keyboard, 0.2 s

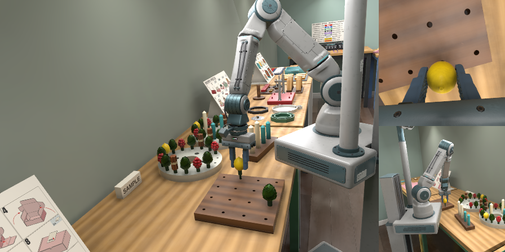R 123 474 935, -4 100 -8, -80 1 60, 38. Base. Camera 559, -4 31 95, 99 12 0

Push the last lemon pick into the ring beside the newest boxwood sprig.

> a7 r25 w13 q1 x10
